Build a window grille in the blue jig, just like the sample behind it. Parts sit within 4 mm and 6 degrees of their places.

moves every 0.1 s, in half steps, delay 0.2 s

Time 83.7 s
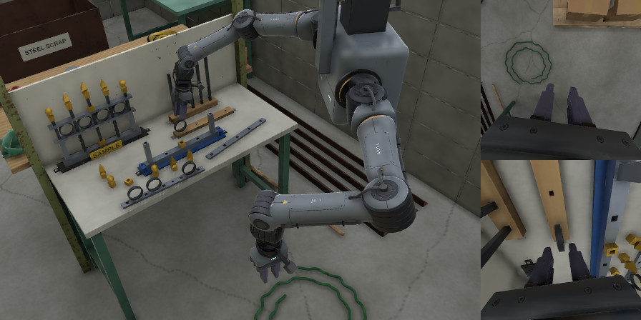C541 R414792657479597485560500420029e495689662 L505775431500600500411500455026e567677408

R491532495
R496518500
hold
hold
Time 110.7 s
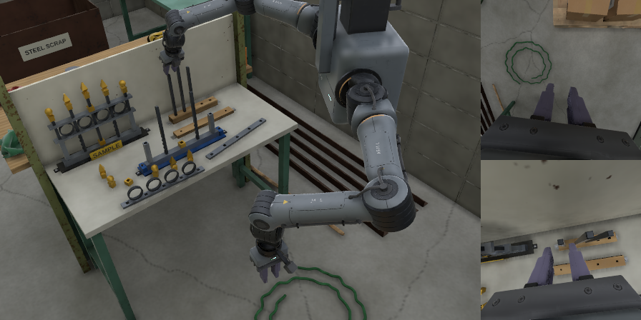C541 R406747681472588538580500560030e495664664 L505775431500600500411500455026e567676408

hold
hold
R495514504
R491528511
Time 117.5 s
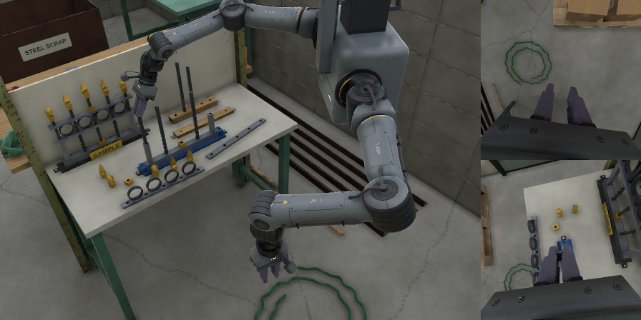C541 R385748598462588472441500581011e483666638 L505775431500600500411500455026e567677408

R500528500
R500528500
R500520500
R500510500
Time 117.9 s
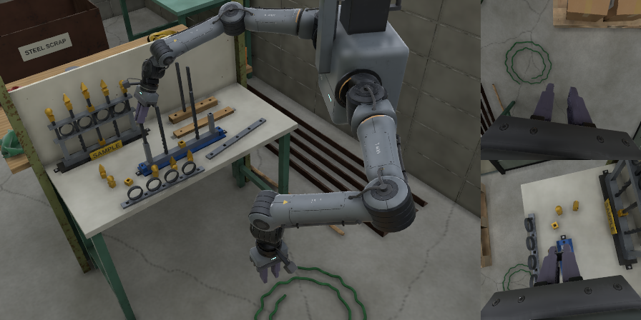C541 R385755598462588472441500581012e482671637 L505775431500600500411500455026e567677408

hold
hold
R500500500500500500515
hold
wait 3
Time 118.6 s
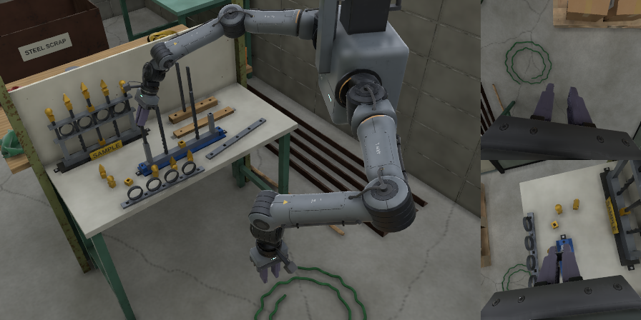C541 R385757598462588472441500581011e482673636 L505775431500600500411500455026e567677408

hold
hold
hold
hold
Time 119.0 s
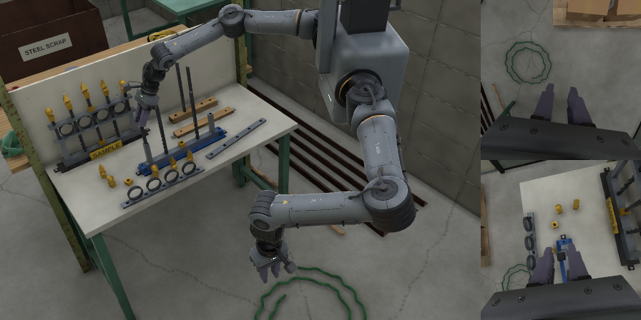C541 R385757598462588472441500581026e482673636 L505775431500600500411500455026e567677408

hold
R508476510500504500500
R519452519501510498503
R527432533502520497500e520444552
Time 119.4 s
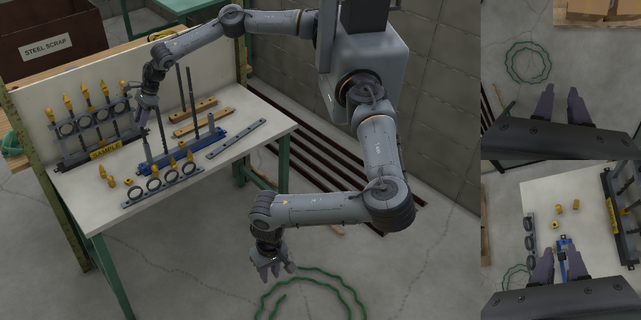C541 R385757598462588472441500581026e482673636 L505775431500600500411500455026e567677408

R534422540502530497500e525440555
R537420551502534497500e527442552
R539424559501536494500e531452549
R540432569501536494500e532460548
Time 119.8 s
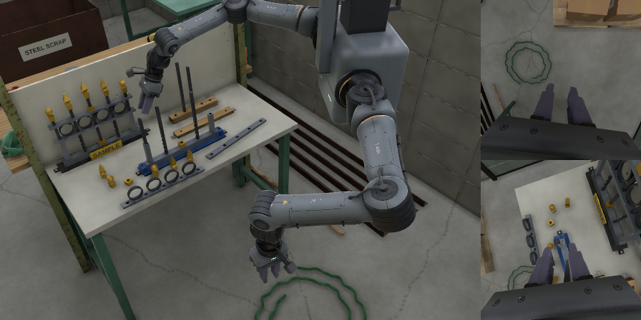C541 R391743604460589479453499589029e486662647 L504775431500600500411500455026e567677408

R538442575501534494500
R540452583501534494500
R544460585501534494500
R550470587501534494500
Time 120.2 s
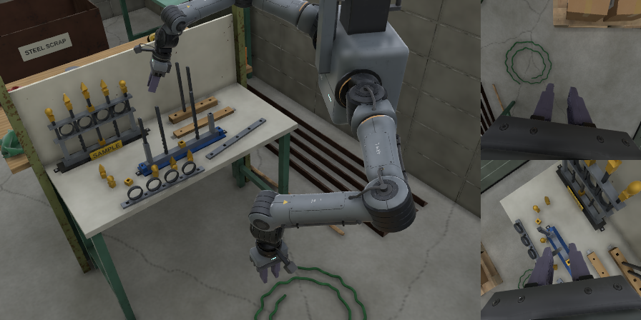C541 R400727619459591491479500598029e494652658 L504775431500600500411500455026e567677408

R553478586500536493500
R553484589500536493500
R553490589500534496500
R551498592500534496500e542500542
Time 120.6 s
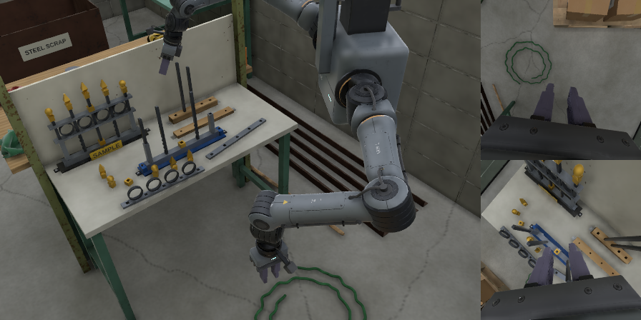C541 R411720638462592502506500600029e503650669 L505775431500600500411500455026e567677408

R546504594499534495500
R537510597499534495500
R528518599499534495500
R518526598499536495500
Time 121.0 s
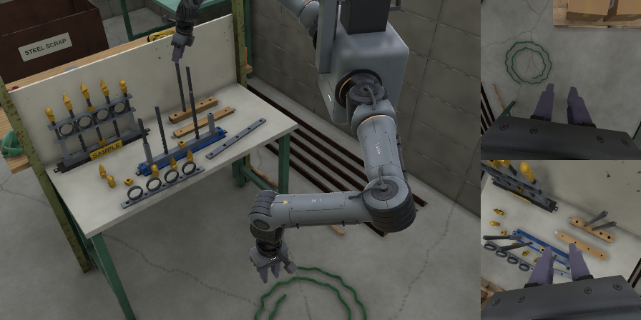C541 R422719659467594511532500595029e512650679 L505775431500600500411500455026e567677408

R509538592499536495500
R502552585498534496500
R497564578498534496500
R491576565498534496500e471524482
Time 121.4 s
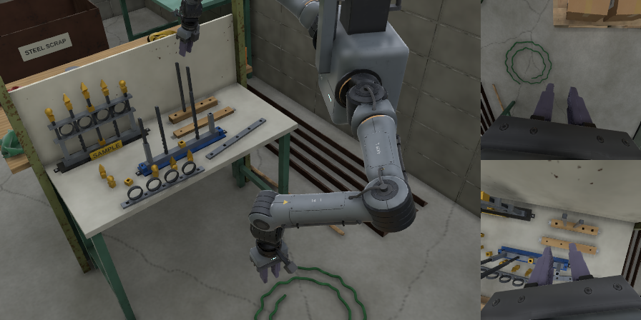C541 R427725680475595517556500583029e515654683 L505775431500600500411500455026e567677408

R489582549497532498500e465524476
R490572531498524499500e469526478
R491554518498516499500e477528484
R493528507
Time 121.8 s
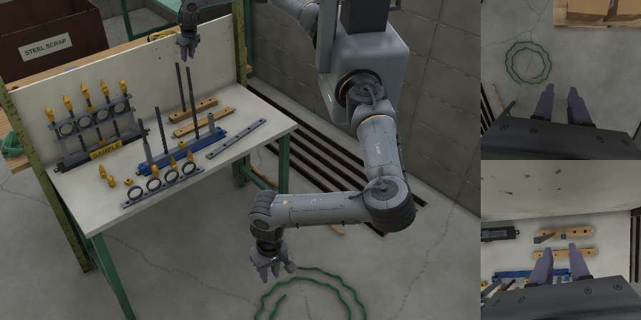C541 R426741695482596520576500565029e510660679 L504775431500600500411500455026e567677408

hold
R500500500
hold
R500502500
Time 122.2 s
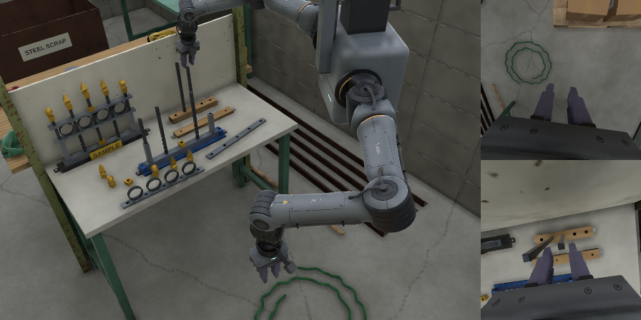C541 R425749697484597521580500560029e506664677 L504775431500600500411500455026e567677408

R499514502
R497526505
R496532507
R496534507
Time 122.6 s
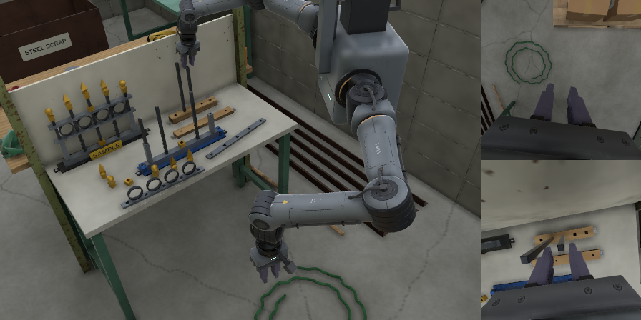C541 R425751698484597521580500560029e506665677 L504775431500600500411500455026e567677408

R494528506
R495520504
hold
hold
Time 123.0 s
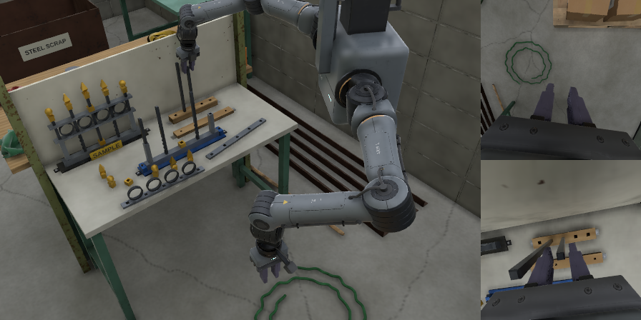C541 R423758699484597521580500560029e504668675 L505775431500600500411500455026e567677408

R500500500500500500470
hold
R500500500
hold
hold
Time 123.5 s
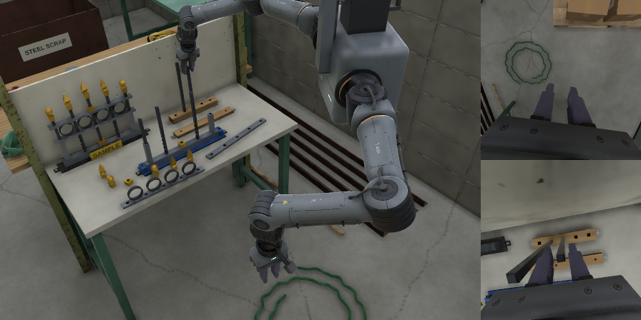C541 R423758699484597520580500560022e504669675 L505775431500600500411500455026e567677408

hold
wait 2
R500480500
R500462500
R499452502
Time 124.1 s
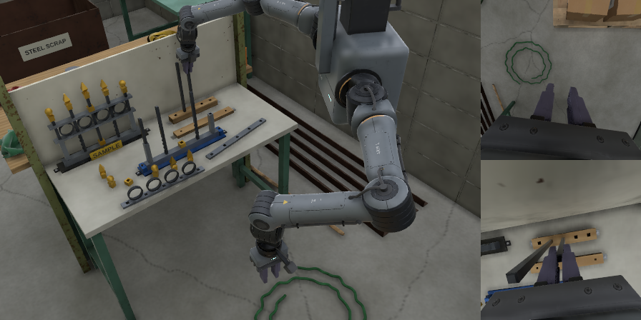C541 R423758699485597520580500560011e504669675 L505775431500600500411500455026e567677408

R499448502500498500500
R499446497500488500500
R499444495502476501500
R502438489502468501500
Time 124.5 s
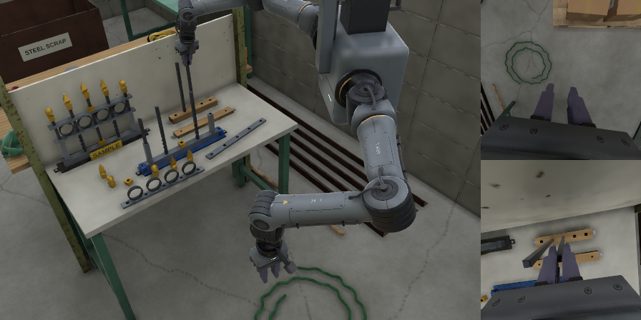C541 R423748699484597520579500562011e505665676 L505775431500600500411500455026e567677408

R502434482500466500500
R504436474498466499500
R505440468500464500500e523468512
R507444462500464500500e524468510
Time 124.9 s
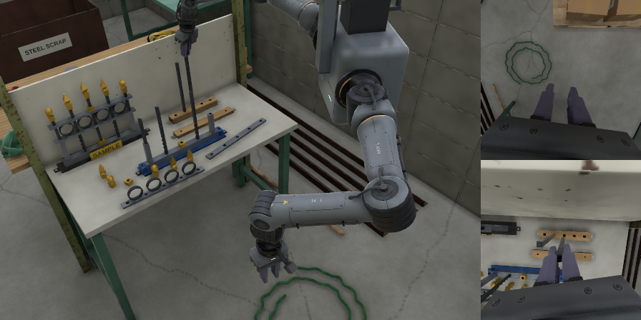C541 R424732695479597515559500581011e511657680 L505775431500600500411500455026e567677408

R509448454500464500500
R510452450500464500500
R509458447500464500500
R509462442500464500500
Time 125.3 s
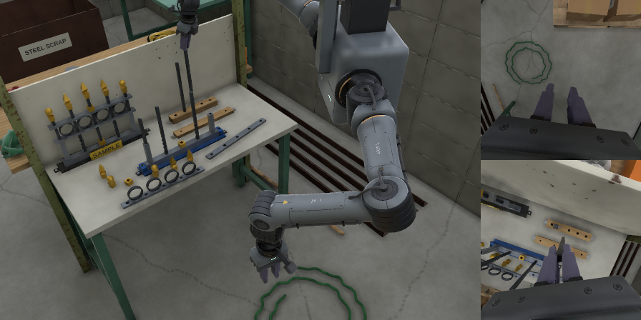C541 R426722687476597510538499593011e514652681 L505775431500600500411500455026e567677408

R510466438499466502500
R515472437498466499500
R518476436498464499500
R523482439500464500500
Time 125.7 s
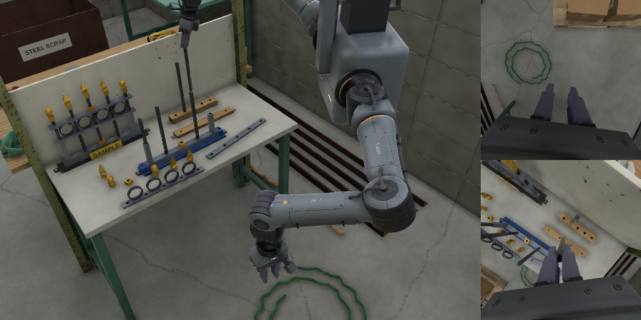C541 R428714674474596503511500599011e518649683 L505775431500600500411500455026e567677408

R531486442500464500500e521486508
R539492444500464500500e526484511
R544498447500466500500e526496516
R548508452498466499500e526508518
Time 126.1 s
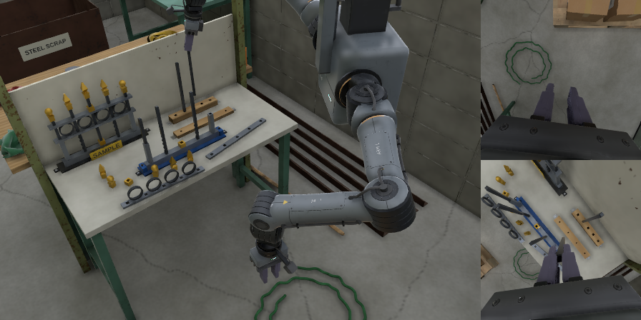C541 R434711660474597496483499599011e521647684 L505775431500600500411500455026e567677408

R549516458498464499500
R547528465500464500500
R538538472500466500500
R525540482500472500500
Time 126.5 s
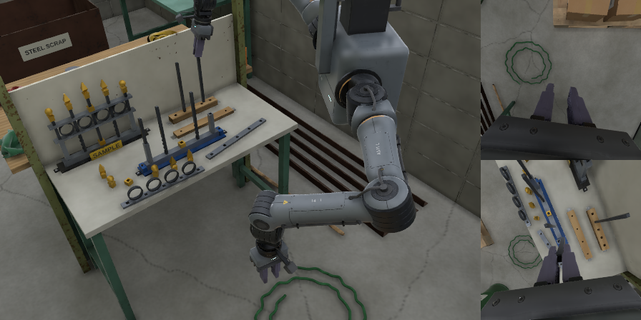C541 R444714650476597489457500590011e526648688 L505775431500600500411500455026e567677408

R511534493500480500500
R505520499500490500500
hold
hold
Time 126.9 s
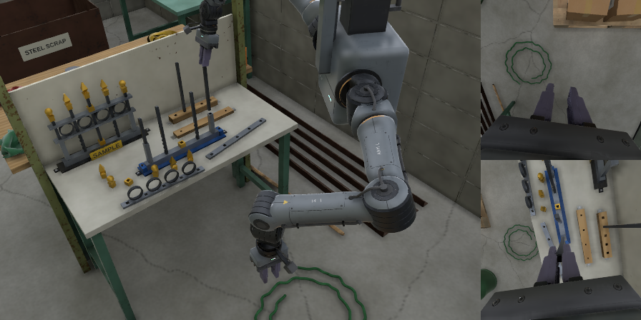C541 R449722646479597485441500581011e529653690 L505775431500600500411500455026e567677408

hold
hold
R502508501
R504518500
R504524500
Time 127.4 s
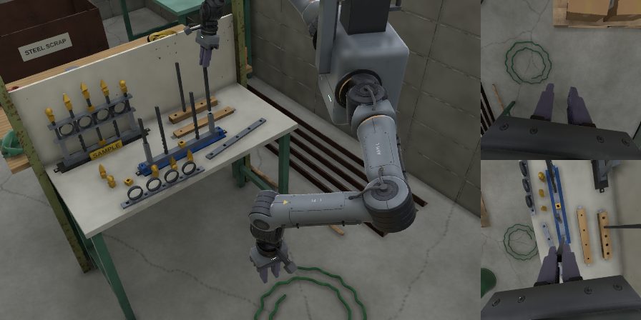C541 R449723646479596485441499580011e529653691 L505775431500600500411500455026e567677408

R500520500
R500510500
R500502500
hold
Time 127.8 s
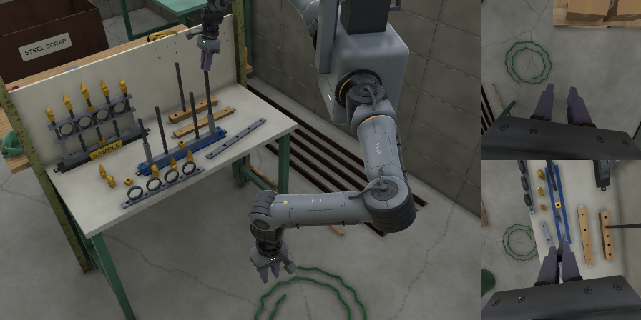C541 R450727646479596485441499580011e529655691 L505775431500600500411500455026e567677408

hold
R500522500
R500546500
R502558501
R502558501
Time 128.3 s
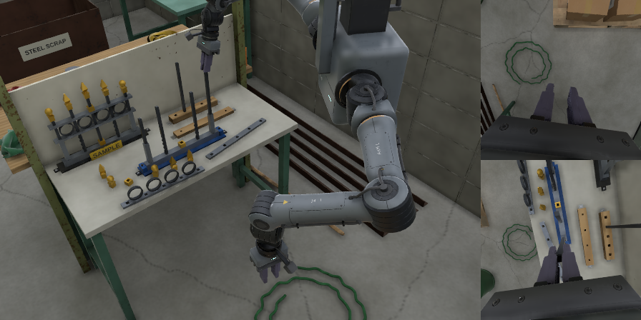C541 R450730646479597485441499580011e529656691 L504775431500600500411500455026e567677408

R502560501
R502558501e491524499
R499546502e493526500
R499534502
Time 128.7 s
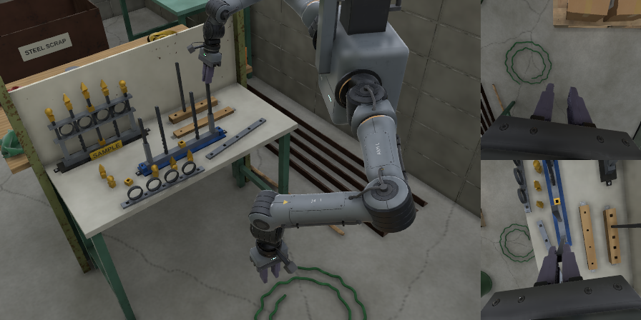C541 R450743646478596485441499580012e528660692 L505775431500600500411500455026e567677408

R500528500
R501526498
R500526500
R502520501
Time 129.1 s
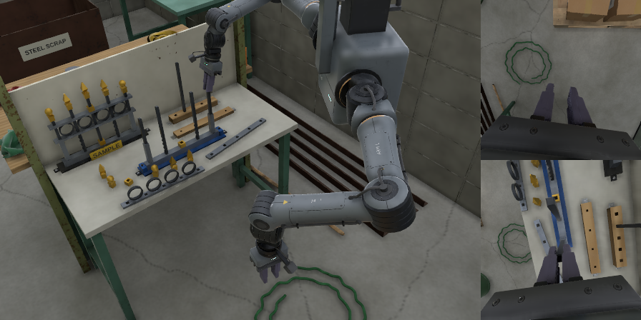C541 R450752646479596485441500580012e527665692 L505775431500600500411500455026e567677408

R502510501
hold
hold
hold
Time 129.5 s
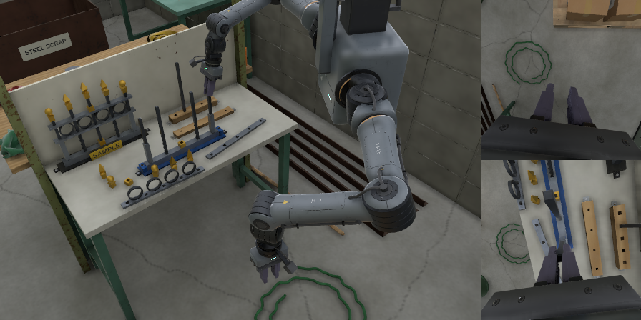C541 R450757646478596485441499580011e526666691 L505775431500600500411500455026e567677408

R500500500498500499515
hold
hold
hold
hold
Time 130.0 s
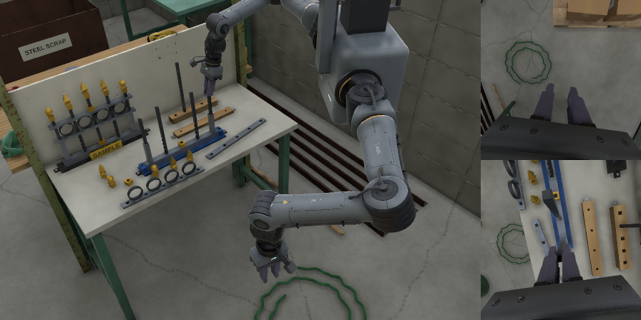C541 R450757646478596484441500580011e526666691 L504775431500600500411500455026e567677408

hold
hold
hold
hold
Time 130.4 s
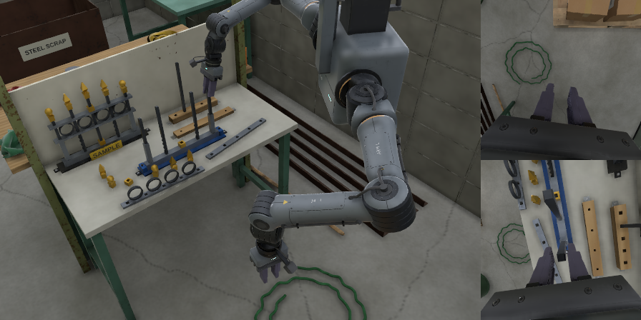C541 R450757646479596484441500580026e526666691 L505775431500600500411500455026e567677408

hold
hold
hold
hold
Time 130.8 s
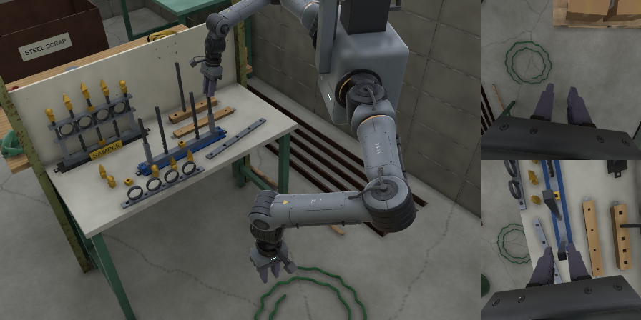C541 R450757646479596484441500580026e526666691 L505775431500600500411500455026e567677408

hold
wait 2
R502478504
R505454508
R499434506
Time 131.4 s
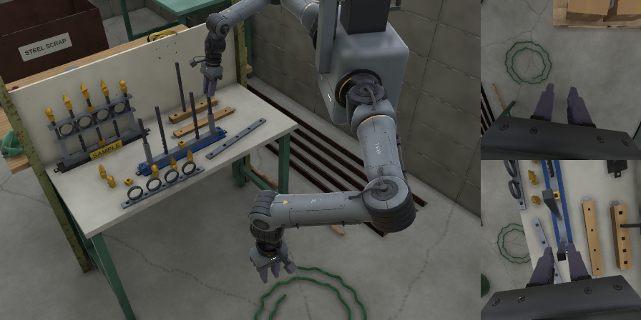C541 R451757646479596484441500580026e526666691 L505775431500600500411500455026e567677408

R493422500
R499422483
R510428464
R524438454e497472493
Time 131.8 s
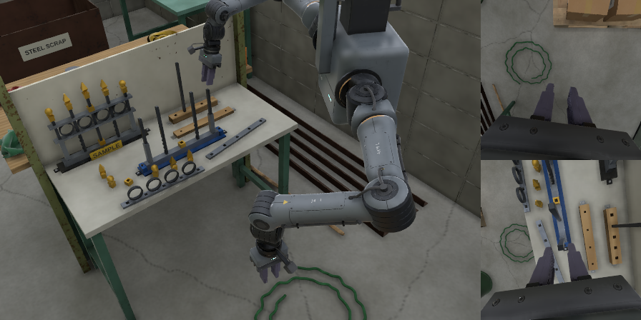C541 R450741647478596484441500581026e529663692 L504775431500600500411500455026e567677408

R533448450
R529460457
R520472468501500498500
R510486483
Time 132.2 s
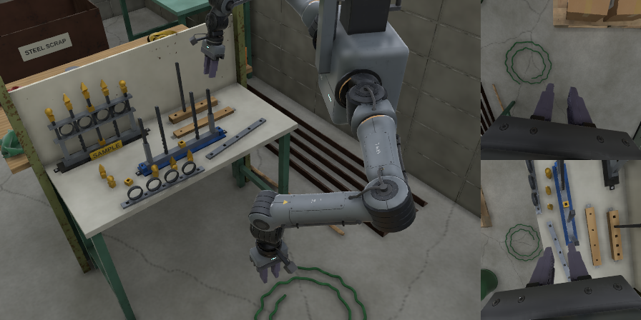C541 R455728637478596484441500580026e529658691 L505775431500600500411500455026e567677408

R503496495
hold
hold
hold
B500500496
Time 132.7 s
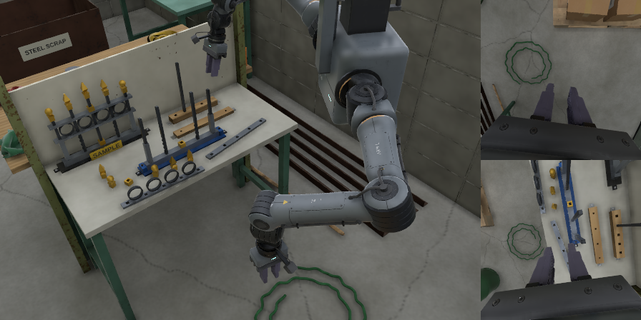C541 R457725633479597485441500581026e528656691 L505775431500600500411500455026e567677408

B500500488
B500500479
B500500471
B500500463
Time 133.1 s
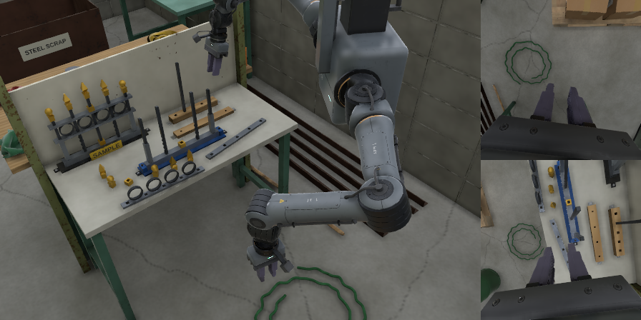C541 R459725636479597485443500582026e530656691 L502775433500600500410500457026e565677409

B500500456
B500500449
B500500442
B500500437
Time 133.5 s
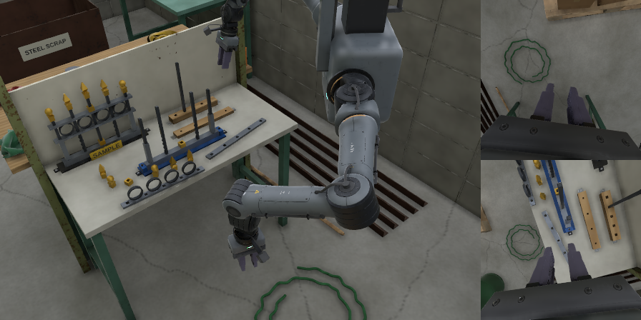C541 R470725650477597488453500588026e545657696 L487775443500600500405500469026e549677411

B500500432
B500500428
B500500424
B500500422
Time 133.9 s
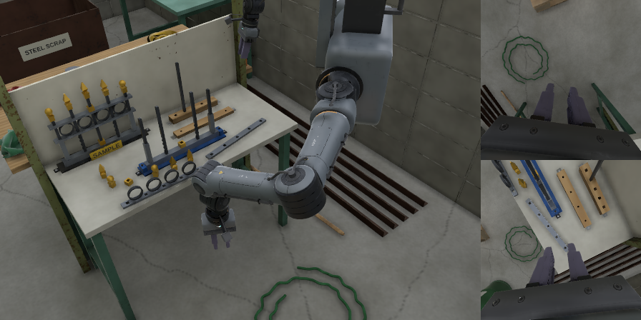C541 R491725670475597493472500596026e573657700 L467775464500600500401500488026e522677419

B500500421
B500500420
B500500420
B500500421
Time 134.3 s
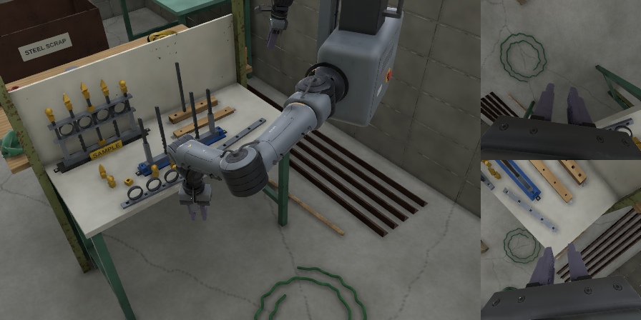C541 R522725688474597499496500600026e608657697 L448775494500600500401500513026e491677437

B500500423
B500500426
B500500430
B500500435
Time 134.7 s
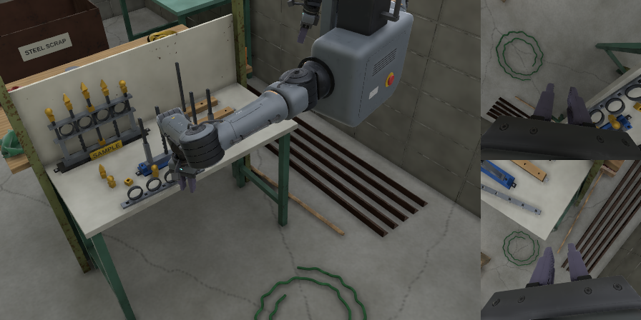C541 R556725698475597505520500598026e642657686 L437775528500600500407500536026e464677462

B500500440
B500500446
B500500453
B500500460
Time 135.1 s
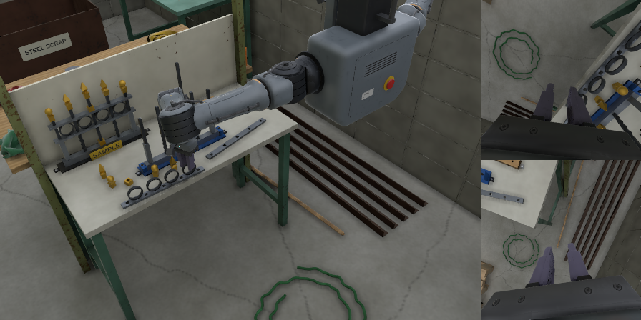C541 R584725700476597510539500592026e667657670 L434775556500600500416500554026e448677488

B500500468
B500500476
B500500484
B500501492
